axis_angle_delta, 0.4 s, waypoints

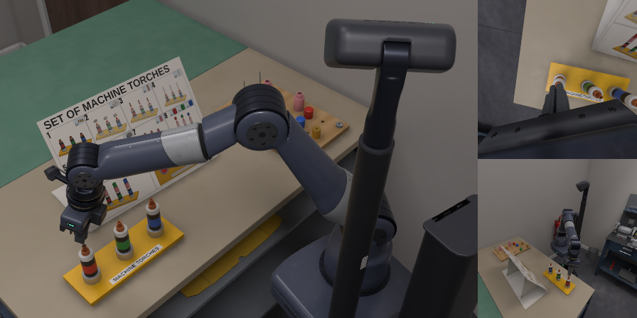R 368 521 163, 17 16 -97, 67 -74 0, 2. Base. Camera -514 693 1147, 62 -40 -67, -54 -84 0

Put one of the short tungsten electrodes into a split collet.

position: -0.1 0.0 -1.0; gripper: 0.0
base: 0.0 0.0 0.0
